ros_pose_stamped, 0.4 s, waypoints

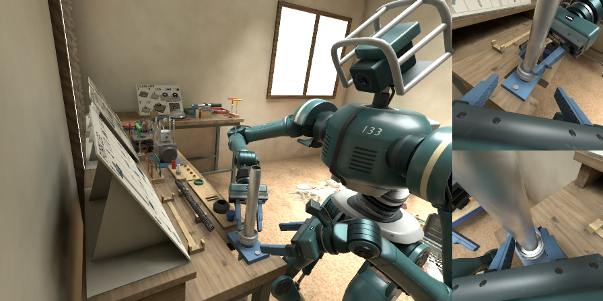R 412 -15 69, 26 72 -65, 94 -34 0, 46. L 374 54 76, 44 -76 -47, -87 -50 0, 101. Base. Camera 722 462 488, -40 -86 -33, -91 40 7
right_pose: {position: {x: 0.4123, y: -0.0147, z: 0.0688}, orientation: {x: -0.743, y: -0.522, z: -0.343, w: 0.242}}
right_gripper: {position: 0.0464}
left_pose: {position: {x: 0.3736, y: 0.0537, z: 0.0761}, orientation: {x: 0.742, y: -0.428, z: 0.447, w: 0.256}}
left_gripper: {position: 0.1012}
base: {forward: 0.0000, left: 0.0000, turn_left: 0.000}

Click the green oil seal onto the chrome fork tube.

right_pose: {position: {x: 0.4124, y: -0.0148, z: 0.0689}, orientation: {x: -0.743, y: -0.522, z: -0.343, w: 0.240}}
right_gripper: {position: 0.0554}
left_gripper: {position: 0.0477}
base: {forward: 0.0000, left: -0.0001, turn_left: 0.000}
